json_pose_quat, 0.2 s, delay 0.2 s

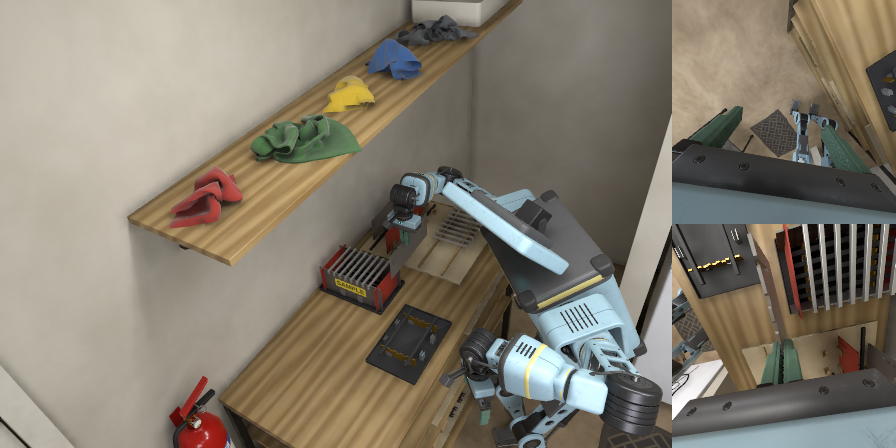R 398 -365 1052, 1 0 -100, 75 -66 1, 3. L 365 317 1085, 0 0 -100, 0 -100 0, 110. Base. Camera 643 1025 2275, 0 -79 -62, -98 11 -14
{"right": {"position": [0.398, -0.365, 1.052], "rotation": [0.002, 0.910, 0.414, 0.004], "gripper": 0.003}, "left": {"position": [0.365, 0.317, 1.085], "rotation": [0.000, -1.000, 0.000, 0.000], "gripper": 0.110}, "base": [0.000, 0.000, 0.000]}

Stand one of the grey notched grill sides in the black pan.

{"right": {"position": [0.404, -0.262, 1.031], "rotation": [0.001, 0.909, 0.416, 0.002], "gripper": 0.000}, "left": {"position": [0.365, 0.318, 1.084]}}
